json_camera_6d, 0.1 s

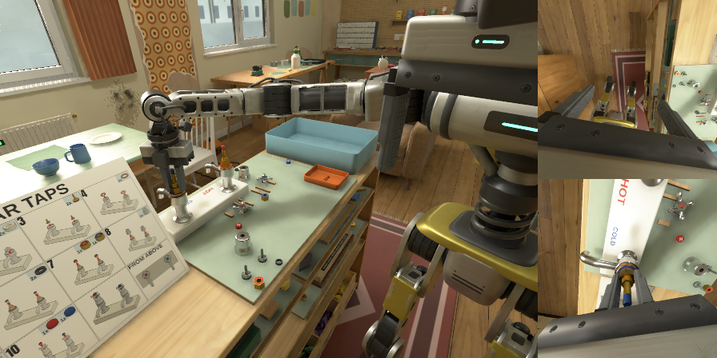R -239 19 714, 4 87 50, 99 4 -14, 23. L 156 1 233, 3 87 50, -63 -37 68, 110. Base. Camera 513, -4 -87 -50
{"right": {"position": [-0.239, 0.019, 0.714], "rotation": [0.137, -0.500, 0.855, 0.990, 0.038, -0.137], "gripper": 0.023}, "left": {"position": [0.156, 0.001, 0.233], "rotation": [-0.776, 0.338, -0.533, -0.630, -0.369, 0.683], "gripper": 0.110}, "base": [0.000, 0.000, 0.000]}

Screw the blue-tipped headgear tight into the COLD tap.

{"right": {"position": [-0.240, 0.019, 0.713], "rotation": [0.521, -0.444, 0.729, 0.853, 0.233, -0.467], "gripper": 0.000}, "left": {"position": [0.156, 0.001, 0.233], "rotation": [-0.776, 0.338, -0.533, -0.630, -0.369, 0.683], "gripper": 0.110}, "base": [0.000, 0.000, 0.000]}
